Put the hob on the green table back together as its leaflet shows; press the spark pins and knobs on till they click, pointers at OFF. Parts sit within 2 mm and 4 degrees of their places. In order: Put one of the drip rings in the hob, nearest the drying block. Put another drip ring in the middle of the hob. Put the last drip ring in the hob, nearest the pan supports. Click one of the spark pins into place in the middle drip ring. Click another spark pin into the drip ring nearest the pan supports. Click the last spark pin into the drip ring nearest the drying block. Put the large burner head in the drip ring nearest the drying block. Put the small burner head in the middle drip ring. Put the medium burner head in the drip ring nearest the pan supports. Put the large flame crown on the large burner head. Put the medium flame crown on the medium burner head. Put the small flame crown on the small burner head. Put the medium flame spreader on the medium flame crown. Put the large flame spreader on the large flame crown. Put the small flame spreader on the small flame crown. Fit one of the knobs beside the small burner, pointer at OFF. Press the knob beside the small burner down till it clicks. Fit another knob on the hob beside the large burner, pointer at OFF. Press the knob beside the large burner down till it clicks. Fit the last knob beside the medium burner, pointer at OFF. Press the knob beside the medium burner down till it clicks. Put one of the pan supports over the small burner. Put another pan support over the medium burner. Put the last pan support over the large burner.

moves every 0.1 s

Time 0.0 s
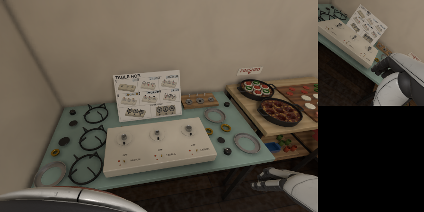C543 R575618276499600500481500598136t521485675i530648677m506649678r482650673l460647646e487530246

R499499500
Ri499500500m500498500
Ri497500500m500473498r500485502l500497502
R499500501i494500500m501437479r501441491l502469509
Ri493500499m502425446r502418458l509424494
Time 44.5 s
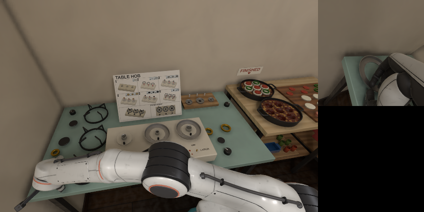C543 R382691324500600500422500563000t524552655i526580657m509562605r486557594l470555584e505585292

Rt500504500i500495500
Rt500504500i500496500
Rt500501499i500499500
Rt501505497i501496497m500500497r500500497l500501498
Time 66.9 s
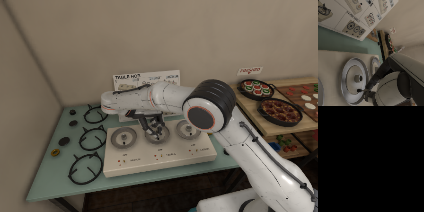C543 R499661374540584464571496570000t522554676i524579678m509564589r486561579l468560572e530561318

R501504500500500500500
hold
hold
hold
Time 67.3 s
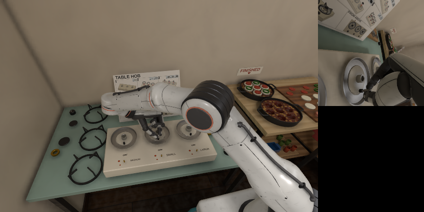C543 R499662374540584464571496570000t522554676i524579678m509564589r486561579l468560572e530562318

R501500499t503519493i502482493m500499501r500499501l501499501
R501501499t505530487i505471487
R501502499t505532486i506470486m500500501
R501502499t505531487i506469486m500501500r500501500
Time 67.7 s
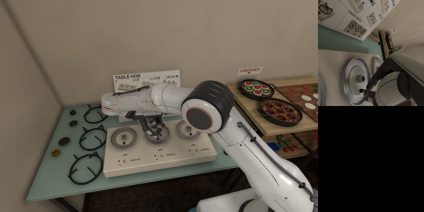C543 R499663374540584464571496570000t522555675i523578677m509563590r486560580l469559573e530562318

R501503499
R502504499m500500499r500501499
R502506499
R502507499
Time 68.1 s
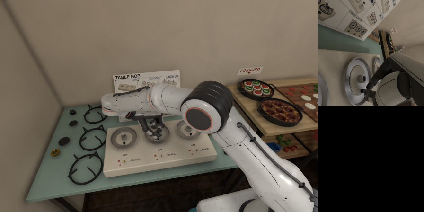C543 R498664374540584464571496570000t520555675i523578677m509564589r486561580l469559573e529563318

R502507498
R502507498
Rt505530487
hold
R503504498
R503501498
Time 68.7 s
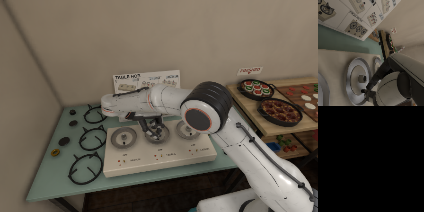C543 R498664374540584464571496570000t519556675i523578677m509564589r486561580l469559573e529563318

R503499498
R503497498
hold
hold
Rt503523491i505476490
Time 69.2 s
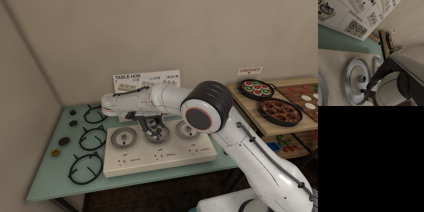C543 R498664374540584464571496570000t521555675i523578677m509564589r486561580l469559573e529563318

R502497499t501508497i502492497
Rt500499500i499501500
Rt498499500i497501500
Rt499499500i499502500
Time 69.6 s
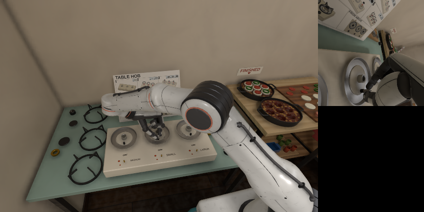C543 R499663374540584464571496570000t522552676i524580678m509564589r486561580l469559573e529563318

Rt499499499i499502499
Rt499497499i498504499
hold
R501499499m500500501r500500501l500500501
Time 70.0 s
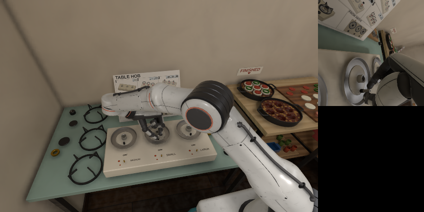C543 R499663374540584464571496570003t521550675i523583677m509564589r486561580l469559573e530562318

Rt500498501i500501501m500500503r500500504l501498505
R501498499i500501501m500498510r500496508l500498504
R501492499i500501500m500499507r500498505l501498508
R501484499t501499501i500501500m500497507r500496506
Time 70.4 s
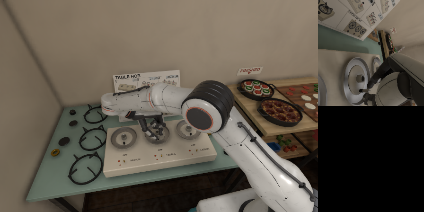C543 R499662374540584464571496570005t521548676i522585678m510562597r486558587l469557578e530562318

R502473499502500503500m499498505r500498505l501499506
R502466499505500505500m499499505l500500502
R503457498508500508500r500500503l501500502
R503452498510499511500i499500500m500501502r500501502
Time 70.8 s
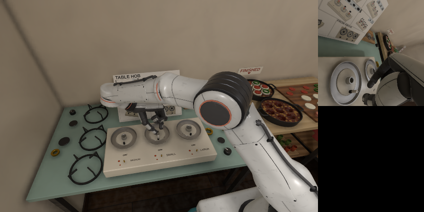C543 R499648374534589470572497570005t521547677i523586678m509560603r486556592l470556584e537552313

R504449500512499513500m500501502
R504450502512500514500m500501502
R503453506512500513500m500501502
R502457512511500512500
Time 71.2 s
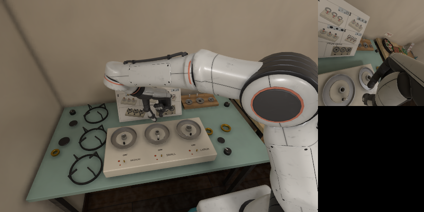C543 R498628376514598487571499570006t521547677i522587678m509561605r486557593l470556585e552538302

R500468519509500510500
R499480523507500508500
R498491521505500505500
R499496517504500504500
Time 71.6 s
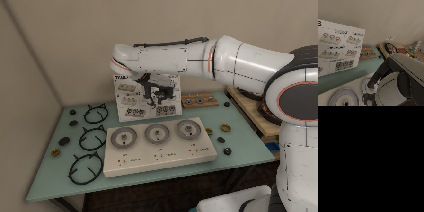C543 R497618386502600498571500570006t521547677i522587678m509562606r486557593l470556585e558535300

R500499509
hold
R501499499501500500500
hold
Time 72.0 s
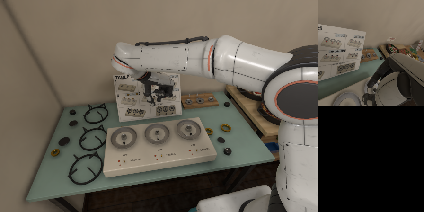C543 R497618388500600500571500570006t521547677i522587678m509562606r486557593l470556585e558535300

R501500499
R501503499e500504500
R502509499e500510500
R502515499e500516500
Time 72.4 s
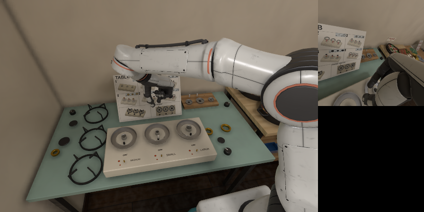C543 R497620388500600500571500570006t521547677i522587678m509562606r486557593l470556585e558537300

R501521500e500520500
R501526500e499522501
R501525499e499521500
R501519499e500520500
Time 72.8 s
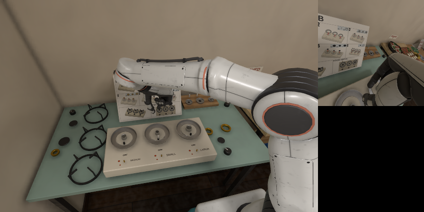C543 R497631388500600500571500570006t521547677i522587678m509562606r486557593l470556585e558546300

R501517499e500520499
R502518499e500520500
R502519499e500520500
R501519500e500520500
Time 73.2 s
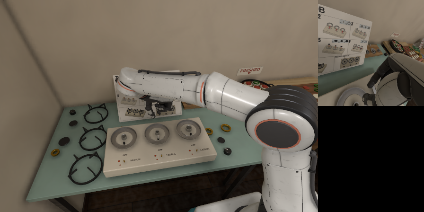C543 R497639388500600500571500570006t521547677i522587678m509562606r486557593l470556585e558555300

R501519500e500521500
R501519500e500521500
R501520499e500521500
R501519499e500520500
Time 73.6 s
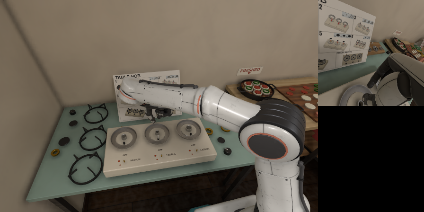C543 R497648389500600500571500570006t521547677i522587678m509562606r486557593l470556585e558564300

R501517499e500520500
R501511499e501519499
R501505499e501511499
hold
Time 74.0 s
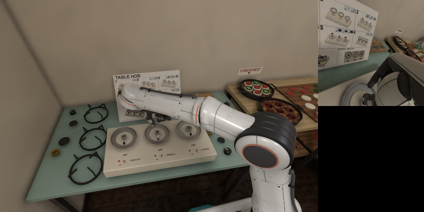C543 R497654388500600500571500570006t521547677i522587678m509562606r486557593l470556585e558571300

R501499500
hold
hold
R502493500500498500500t500499500i500501500
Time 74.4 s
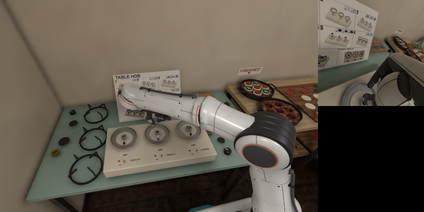C543 R497654388500600500571500570006t521547677i522587678m509562606r486557593l470556585e558571300

R502488501499495499500
R506486506499492499500
R511488512498489498500
R518491517498485497500
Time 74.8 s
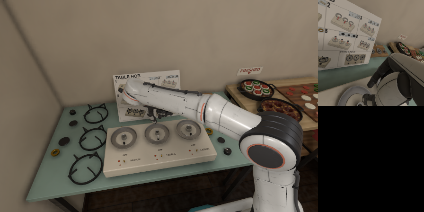C543 R499649391503600498563500578007t521546677i522587678m509562606r486557593l470556585e561570299

R521496519498483497500
R524499518498482497500
R525500518499481496500
R525500516499481496500
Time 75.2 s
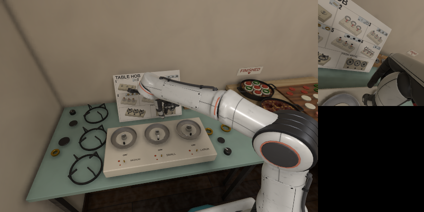C543 R509648400509599496539500592007t521546677i522587678m509562606r486557593l470556585e567567298

R525501514499481496500
R526500513500482496500
R526501513500482496500
R526501513501481496500
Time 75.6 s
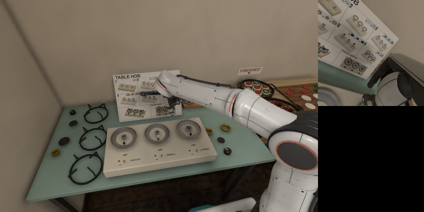C543 R519649406517599497512501599007t521546677i522587678m509562606r486557593l470556585e574565295

R526501513501481496500
R525501513501482496500
R525502514501482496500
R525502514501481496500
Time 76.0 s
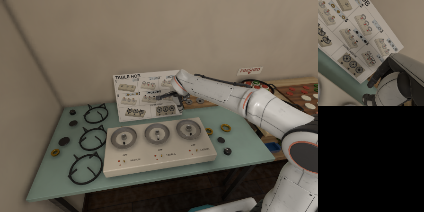C543 R530650413523597503483501599007t521546677i522587678m509562606r486557593l470556585e579564292

R524501514502481497500
R524501515502482497500
R524502517502482496500
R523503519502481496500
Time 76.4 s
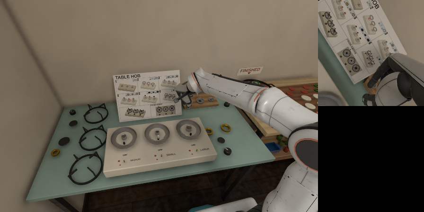C543 R541650420527595513456501590007t521546677i522587678m509562606r486557593l470556585e582564292

R522503520502481497500
R521502522503482497500
R520502523504482497500
R519503525504482497500
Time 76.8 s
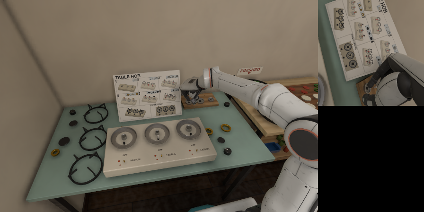C543 R549652431527593524433501574007t521546677i522587678m509562606r486557593l470556585e583565297

R518503527503482498500
R516503530503482498500
R514504533504482498500
R512505536505481498500
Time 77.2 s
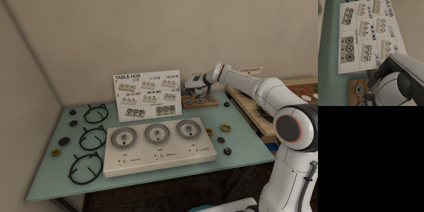C543 R556653445522591535415501553007t521546677i522587678m509562606r486557593l470556585e584568309

R511505539505481498500
R508507544505481499500
R505509547504481499500
R503511547504483499500
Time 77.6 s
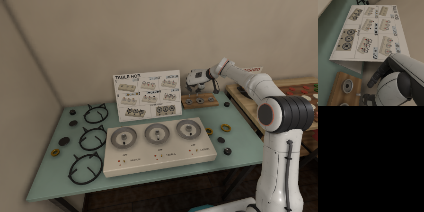C543 R559656464513588545404500527007t521546677i522587678m509562606r486557593l470556585e587579329

R501513544504486500500
R499519533504489500500
R499527519504491500500
R500527508503495500500
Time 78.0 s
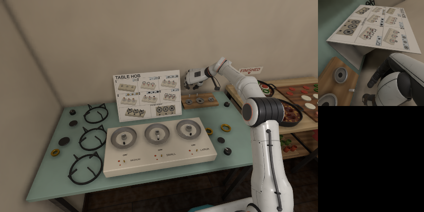C543 R558665479505586551400500509007t521546677i522587678m509562606r486557593l470556585e589595345

R500521501
R500513499
hold
hold
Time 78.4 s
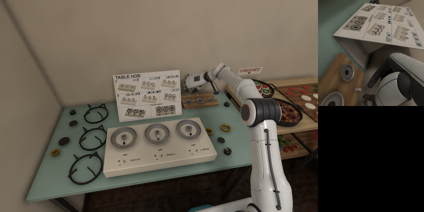C543 R558671480504585552400500508007t521546677i522587678m509562606r486557593l470556585e589596347

hold
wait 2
R499499499
hold
hold
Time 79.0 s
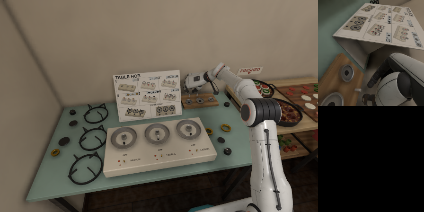C543 R558671480504585552400500508007t521546677i522587678m509562606r486557593l470556585e589596347

R500499499
hold
R500500499500499500500
R501504498
R501510498
R500514499
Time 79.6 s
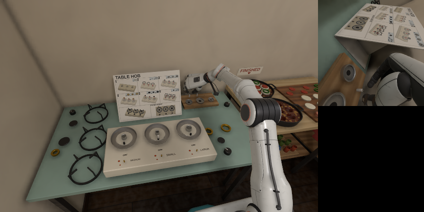C543 R558674480504585552400500507007t521546677i522587678m509562606r486557593l470556585e589597347

R500516500
R501513499
R501509499
R500503499
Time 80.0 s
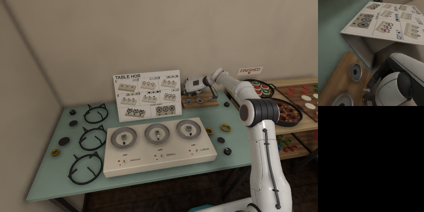C543 R558680480504585552400500507007t521546677i522587678m509562606r486557593l470556585e589598348

hold
hold
hold
Rt500504500i500497500
R500500499t500506500i500496500
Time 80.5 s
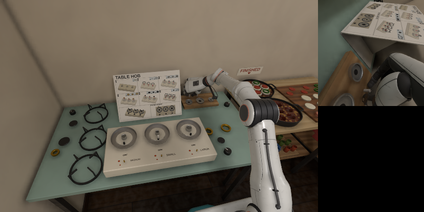C543 R558680480504585552400500507006t521547677i522587678m509562606r486557593l470556585e589598348

Rt500506500i500495500
Rt500505500i501495500
Rt500505500i501495500
Rt500505500i501495500
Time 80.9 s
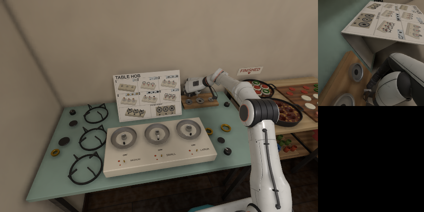C543 R558680480504585552400500507000t521553677i523581679m509562606r486557593l470556585e589598348

R501499499t500503499i500497499m500500499l500500499
Rt501508497i501492497m500500496r500501497l500500497
Rt501512495i502488495m500499495r500500496l501500496
Rm500500495r500500496l501501496
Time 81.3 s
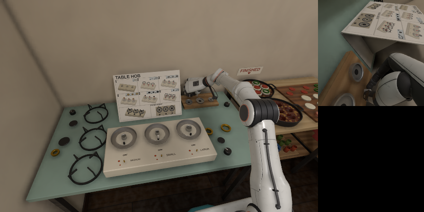C543 R558680480504585552400500507000t522555677i523580678m509562602r486557591l470556582e589598348

R500498499t501513496i502488496m500500495r499500496l501501496
R500492499m500500496r499500496l500501497
R500485499m500500496r500501496l500501497
R501477498m500500496r500501496l500501497
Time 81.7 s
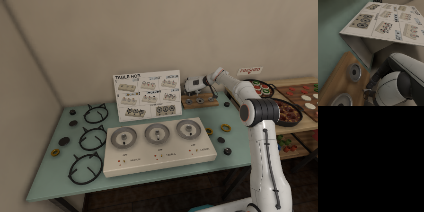C543 R558677480504585552400500507000t521555676i523580678m509562597r486557585l470557577e589597348

R501472494i502487496m500500496r500501496l500501497
R502469482500499500500t502512496m500500496r500501496l500501497
R502469469500497500500m500501496l500501497
R501474458500497501500r499502498
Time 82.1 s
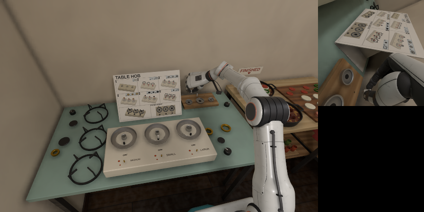C543 R559665473503585553400500505000t521555676i523579678m509562591r486559581l469559573e589589340

R498481451499497501500m500502498
R494486448499496501500
R491489447499495500500
R487492448498495500500
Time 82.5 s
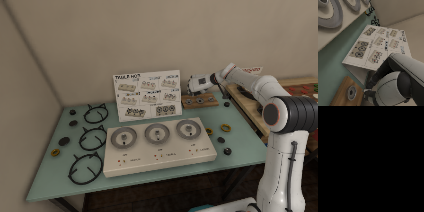C543 R556658451499584554400499500000t521555676i523579678m509564589r485560580l469559572e589574322

R483493449498496501500
R479494450498496501500
R476495451498495500500
R472497454499494500500
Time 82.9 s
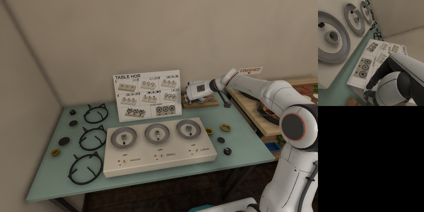C543 R548655430495585553400498494000t521555676i523579678m509564589r485560580l469559572e587567304

R468497456499494501500
R465497460498495501500
R462498462498495501500
R459498464499494501500
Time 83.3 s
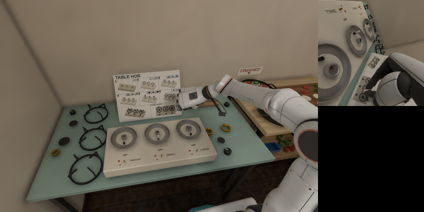C543 R532654412491585552401498486000t521555676i523579678m509564589r485560580l469559572e586564292

R458498467499494502500
R456498469499494502500
R456499471499494502500
R454498473499494501500
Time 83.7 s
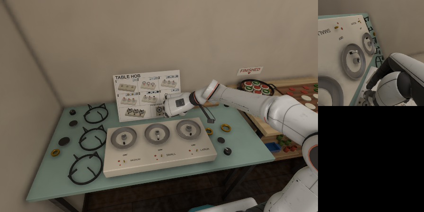C543 R513654399485585551402496478000t521555676i523579678m509564589r485560580l469559572e585563286

R454498475499494501500
R453499476500494502500
R453499478500494502500t503513496r500501499
R453498478500494502500
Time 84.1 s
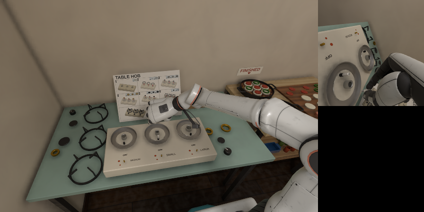C543 R493654389481585549405496470000t521555676i523579678m509564589r486560580l469559572e583563286

R452499478499494502500
R453500477499495502500
R453499476500495503500
R456500475500495503500
